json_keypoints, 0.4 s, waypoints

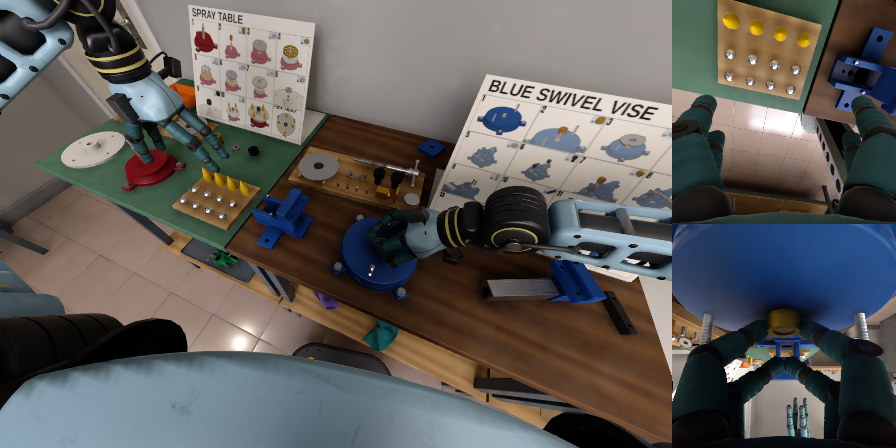R 363 -26 62, 16 70 -70, -98 22 0, 22, tips 19 -19 131, 19 19 131, -19 7 127, -19 -7 127. L 402 354 181, 0 0 -100, 0 -100 0, 112, tips 19 66 131, 19 -66 131, -19 -66 131, -19 66 131. Base. Camera 122 15 453, 55 11 -83, 19 -98 0
{"right": {"points": [344.2, -109.7, 145.6, 383.6, -30.5, 61.8, 342.3, -21.4, 61.7], "thumb": [18.6, -19.3, 130.9], "index": [18.6, 19.3, 131.1], "middle": [-18.6, 6.7, 127.3], "ring": [-18.6, -6.7, 127.3]}, "left": {"points": [401.9, 353.7, 301.1, 401.5, 287.7, 181.3, 401.9, 419.4, 181.0], "thumb": [18.6, 66.1, 131.0], "index": [18.6, -66.1, 131.0], "middle": [-18.6, -66.1, 131.0], "ring": [-18.6, 66.1, 131.0]}, "base": [0.0, 0.0, 0.000]}

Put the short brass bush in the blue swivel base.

{"right": {"points": [344.2, -109.3, 145.3, 385.8, -30.7, 61.4, 340.1, -20.6, 61.3], "thumb": [18.6, -22.6, 131.2], "index": [18.6, 22.7, 131.3], "middle": [-18.6, 9.8, 127.4], "ring": [-18.6, -9.8, 127.4]}, "left": {"points": [441.1, 311.9, 277.3, 441.2, 245.7, 157.5, 440.4, 377.4, 157.1]}, "base": [-0.1, -0.1, 0.000]}
